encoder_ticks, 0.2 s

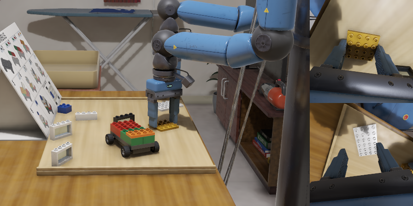R joints 1 -26 124 0 -98 -38, 273 -219 104, 0 0 -100, -60 80 0, 62. L joints -43 -7 96 0 -89 -16, 305 6 32, 0 0 -100, 85 52 0, 62. Torso joints 799. Base. Camera 450 1410 482, -8 -96 -27, -100 8 2
2059,1752,3457,2047,932,1615,62,1560,1966,3140,2050,1036,1868,62,799,0,0,2048

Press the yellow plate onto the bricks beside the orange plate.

2059,1752,3457,2047,933,1615,62,1560,1967,3135,2050,1040,1867,45,799,0,0,2048
